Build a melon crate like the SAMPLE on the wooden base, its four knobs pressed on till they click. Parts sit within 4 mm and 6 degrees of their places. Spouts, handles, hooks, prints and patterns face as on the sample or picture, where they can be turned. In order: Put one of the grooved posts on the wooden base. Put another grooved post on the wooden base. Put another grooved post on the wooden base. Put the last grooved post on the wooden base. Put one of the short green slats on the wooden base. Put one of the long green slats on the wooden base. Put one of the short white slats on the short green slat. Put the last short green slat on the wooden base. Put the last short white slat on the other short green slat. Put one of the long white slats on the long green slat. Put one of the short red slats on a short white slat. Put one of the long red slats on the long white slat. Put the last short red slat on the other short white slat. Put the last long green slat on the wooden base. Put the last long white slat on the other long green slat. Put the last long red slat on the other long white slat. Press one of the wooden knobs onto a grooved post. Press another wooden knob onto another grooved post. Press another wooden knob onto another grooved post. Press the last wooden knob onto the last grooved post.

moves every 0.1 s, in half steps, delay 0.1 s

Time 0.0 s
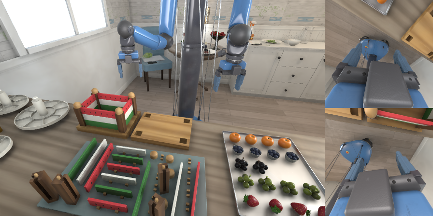C535 R458592451500600500400500491094e507559509 L574592410500600500400500490094e603546483

hold
B500499501
B498496505
B496491510
B495487515
B494483520
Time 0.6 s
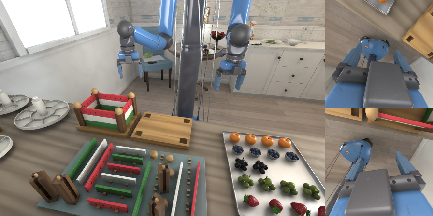C535 R458592449500600500401500488094e505559509 L575592410500600500401500488094e602546484

B492479524
B491474528
B490471532
B489468537
B488466540
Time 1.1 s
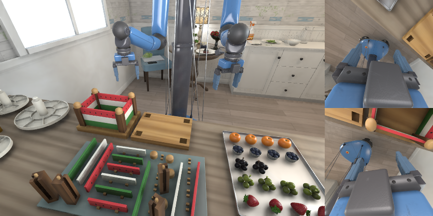C535 R454592441500600500403500478094e496559506 L574592416500600500403500478094e595546491

B487463543
B486460545
B485458548
B485456550
B485455551
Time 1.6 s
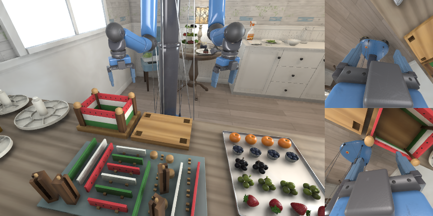C535 R451592428500600500408500461094e481559499 L574592424500600500408500461094e581546502

B485454552
B484455552
B484454552
B485454552
B485455552
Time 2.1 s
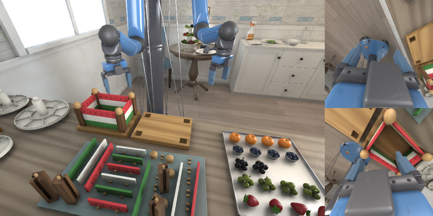C535 R450592412500600500418500443094e465559488 L570592433500600500418500443094e562546510

B485457550
B485458548
B486460546
B487463543
B488465540
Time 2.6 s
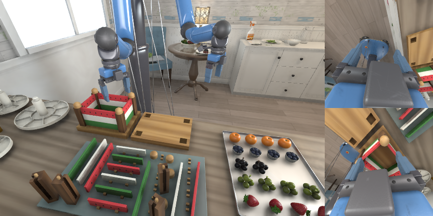C535 R451592397500600500430500429094e452559475 L566592440500600500430500429094e543546515

B489468537
B490471533
B491475529
B492478524
L501500501 B493483520
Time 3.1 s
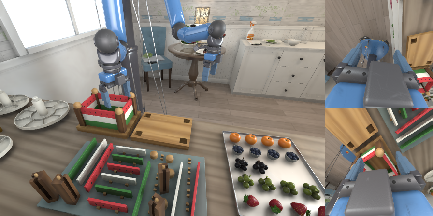C535 R454592387500600500440500420094e444559463 L563592445500600500440500420094e529546516

B494487516
B496491511
B498495506
R501498501
hold
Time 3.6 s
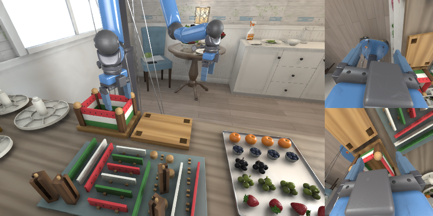C535 R456592384500600500444500417094e442559459 L561592447500600500444500417094e524546516

hold
hold
hold
hold
R506500483500500500460
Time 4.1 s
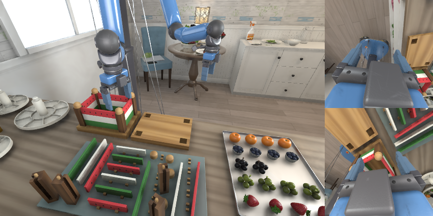C535 R456592384500600500443500418094e442559459 L562592447500600500443500417094e524546516

R516500465500500500460
R525498441500500500460
R534498421500500500460
R537488412499500499500
R537476412496500496500
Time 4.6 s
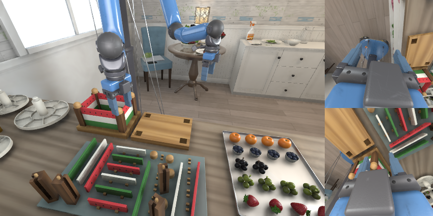C535 R462592369500600500443500418050e445557447 L562592447500600500444500417094e524546516

R535460417494500492500
R534446421493500490500
R534438424492502489500
R534434424492502489500
R532434425490500487500
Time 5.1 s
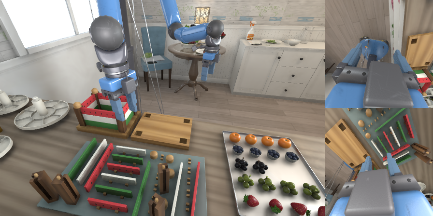C535 R473579347508599494443500418046e450548425 L561592447500600500443500418094e524546516

R532436425490500487500
R532436425492500489500
R532434425492500489500
R532434425492500489500
R532434425490500487500
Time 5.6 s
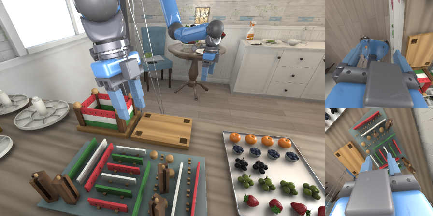C535 R482561325519597487443500418046e454534408 L561592447500600500443500417094e524546516

R534434426490502487500
R534434426492502489500
R534436426492500489500
R531440429493500490500
R524452442494500494500
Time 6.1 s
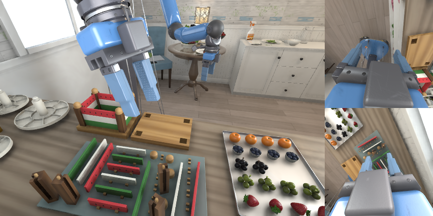C535 R492541303531593479442501418046e458509390 L562592447500600500443500417094e524546516

R518466456
R511488475499500499500
R504502490
R500506497
hold
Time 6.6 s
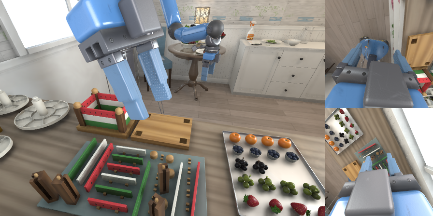C535 R495538296532592478443500418046e459499386 L562592447500600500443500417094e524546516

hold
hold
R500504500 L500504500
R500514500e500516500 L500514500e500514500
R500524500e500530500 L499524501e500528500
R500534500e500540500 L500534500e500538500
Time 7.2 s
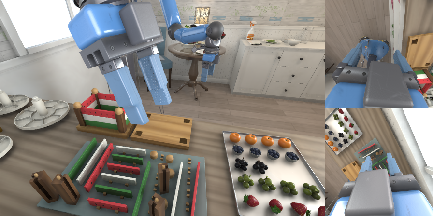C535 R495540296532592478443500418046e459500386 L561595447500600500443500417094e524547516

R500540500e500544500 L500542500e500542500
R500550500e500548503 L500550500e499544501
R500554500e500548503 L500552500e499542501
R500546500e500544500 L500546500e500540500
R499538501e500542500 L499540501e500542500
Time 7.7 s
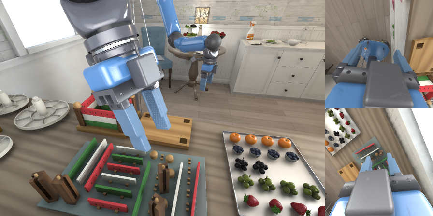C535 R495554296532592478443500418046e459512386 L561608447500600500443500417094e524559516

R499540501e500544500 L500542503e500542500
R500540500e500542500 L501540501e500542500
R500542500e500544500 L500542500e500542500
R500540500e500544500 L500540500e500542500
R500540500e500544500 L500540500e500542500
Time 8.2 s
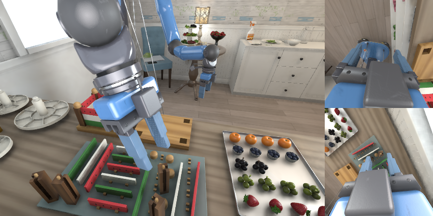C535 R495565296532592478443500418046e459524386 L562620447500600500443500417094e524571516

R500542500e500544500 L500544500e500542500
R499544501e500544500 L499544501e500542500
R499542501e500544500 L499540501e500542500
R500542500e500544500 L500542500e500542500
R500542500e500544500 L500542500e500542500
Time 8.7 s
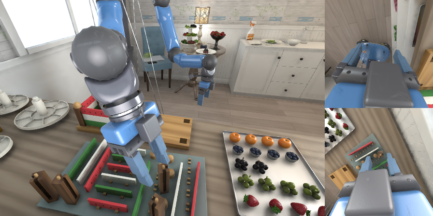C535 R495577296532592478443500418046e459536386 L561632447500600500443500417094e524583516

R500538500e500542500 L500540500e500542500
R500540500e500544500 L500542500e500542500
R501542501e501544501 L500542500e500542500
R500538503e500542500 L500538500e500540500
R499528501e500538500 L500528500e500538500
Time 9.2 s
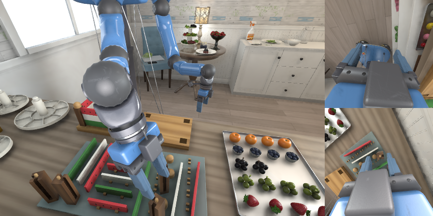C535 R495589296532592478443500418046e459548386 L562644447500600500443500417094e524595516

R499518499e500528500 L499518501e500530500
R500508500 L499508501
hold
hold
hold
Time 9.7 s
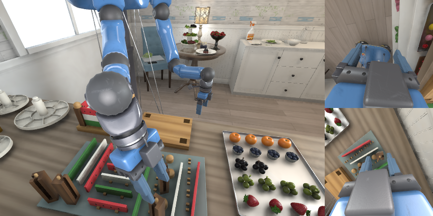C535 R495593296532592478443500418046e459554386 L561647447500600500443500417094e524601516

hold
R499516499
R499534499
R499546501
R500550500
R500554500500498500500
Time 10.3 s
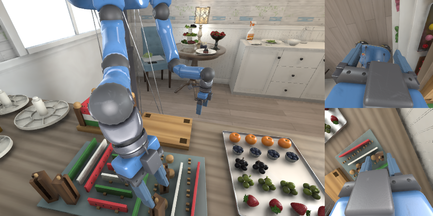C535 R495599296532592478443500418046e459556386 L561647447500600500443500417094e524601516

R499552501
R499540501
R500526500
R500512500
hold
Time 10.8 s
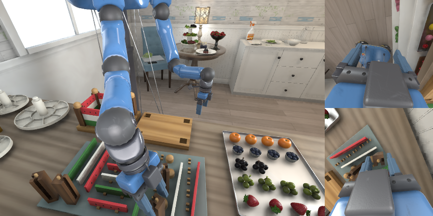C535 R495611296532592478443500418046e459557387 L561647447500600500443500417094e524601516

hold
R500498500500500500460
R500500500500500500460
R500500500500500500460
hold
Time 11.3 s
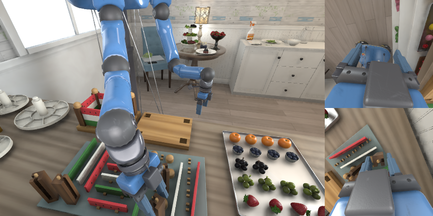C535 R495612296532592478443500418046e459557387 L561647447500600500443500417094e524601516

R499498501500500500460
R499498501500500500470
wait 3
R501498501
hold
R501498501
hold
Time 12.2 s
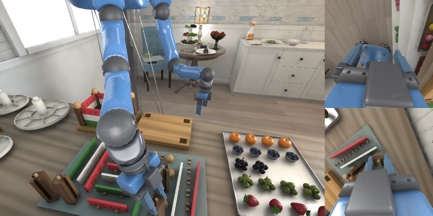C535 R495612296532592478443500418029e459557387 L561647447500600500443500417094e524601516

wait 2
R500496500 L500496500
R500488500e500496503 L500488500e500490500
R499476501e500484503 L500478500e500478500
R499464501e500472503 L500466500e500466500
R499454501e499466501 L500456503e500462500
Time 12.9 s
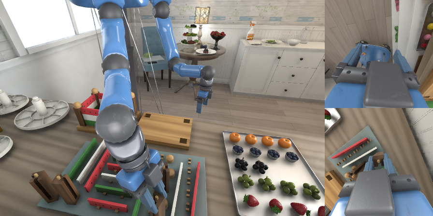C535 R495607296532592478443500418029e459554387 L562642447500600500443500417094e524597516

R499452501e500464500 L500454503e500462500
R500458500e500464500 L500460500e500462500
R500462500e500466500 L500462500e500462500
R500466500e500466503 L500464500e500462500
R500462500e500464500 L500464500e500462500
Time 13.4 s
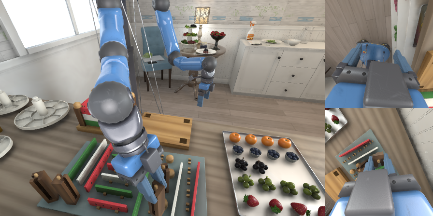C535 R495595296532592478443500418029e459543387 L562631447500600500443500417094e524586516

R500462500e500464500 L499464501e500462500
R500462500e501466501 L499464501e499462501
R500464500e500466503 L499464501e500462500
R500462500e499466501 L500462500e500462500
R500462500500500500500e499466501 L500464500e500462500
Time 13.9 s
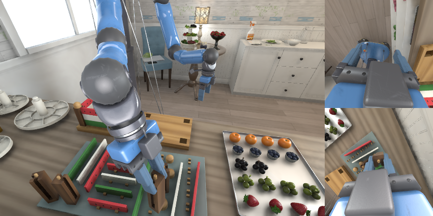C535 R495586296532592478443500418029e459535387 L561622447500600500443500417094e524578516

R500462500e499466501 L500462500e500462500
R499464501e499466501 L499464501e500462500
R499462501e500464500 L500462500e500462500
R500462500e500464500 L501464501e500462500
R500464500e500464500 L501466501e500464500
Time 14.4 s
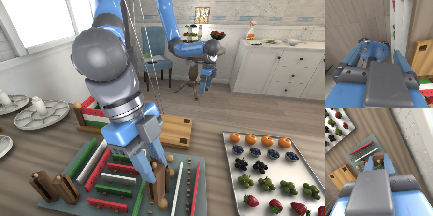C535 R495576296532592478443500418029e459525387 L561611447500600500443500418094e524568516

R500464500e500466500 L499464501e499464501
R500464500e500466500 L499464501e499464501
R500470500e499466501 L500472500e499464501
R499482501e499472501 L500484500e499470501
Re499488501 Le499484501
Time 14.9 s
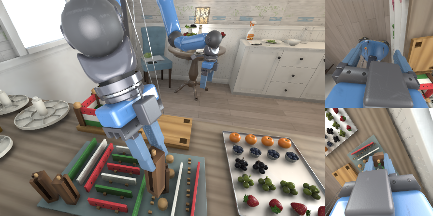C535 R495567296532592478443500418029e459515387 L562603447500600500443500417094e524558516

hold
L500498500
R501496499 L500496500
hold
R501498507
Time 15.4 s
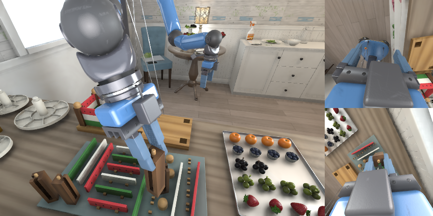C535 R495567296532592478443500418029e459513387 L562602447500600500443500417094e524556516

R507502521
R516510541
R527520564
R534526582
R537528590
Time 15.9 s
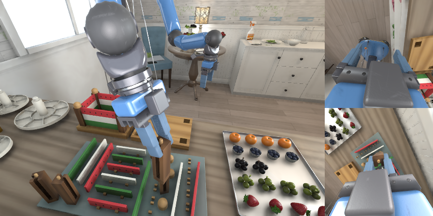C535 R500570307532592478443500418029e460527394 L561602447500600500443500417094e524556516

R537530593
R537532593500500500500
R538532592
R540530593
R538530592
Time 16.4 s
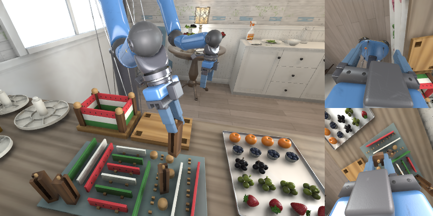C535 R510579333532592477443499418029e462548414 L561602447500600500443500417094e524556516

R538532592
R538532592
R535530589
R531526579
R524520561501504499500
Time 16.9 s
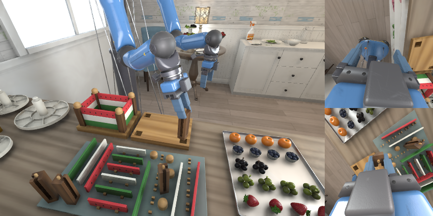C535 R520588358532592477443499418029e461560434 L562602447500600500443500417094e524556516

R516514541500510500500
R509508520500522500500
R504506510500530500500
R501504507500534500500
R500504508500536500500
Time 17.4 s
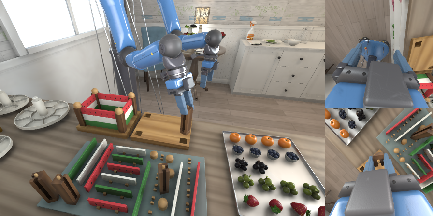C535 R523591366527592472429500430029e461563442 L561602447500600500443500417094e524556516

R499506507500536500500
R500506506500536500500
R500506506500536500500
R500506506500534500500
R499508504500534500500
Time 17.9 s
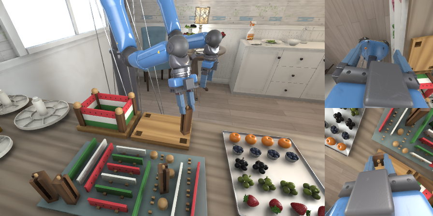C535 R523593368516592464409500459029e462564445 L561602447500600500443500417094e524556516

R499508504500536500500
R497508506500536500500
R497510506500536500500
R499510504500536500500
R499510504500534500500
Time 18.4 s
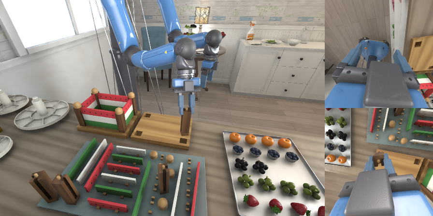C535 R522596369502592461400500493029e465563445 L561602447500600500443500417094e524556516

R497510503500534500500
R496512501500534500500
R497518503500528500500
R500522503500518500500
R499526501500508500500
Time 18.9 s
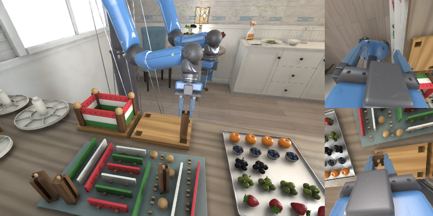C535 R522600370491592462403499522029e468562444 L562602447500600500443500417094e524556516

R499526501
R499516501
hold
hold
R501506499501500499500
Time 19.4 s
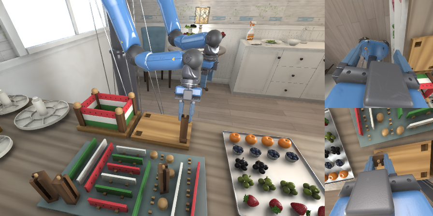C535 R522605370490592462403499524029e468562444 L561602447500600500443500417094e524556516

R503514497501502499500
R501514499
R501510501
R501510501
R500510500
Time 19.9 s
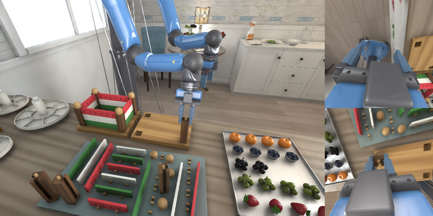C535 R522608369490592463403500525029e468562444 L562602447500600500443500417094e524556516

R500516500
R500522500
R500526500
R500528500
R500522500
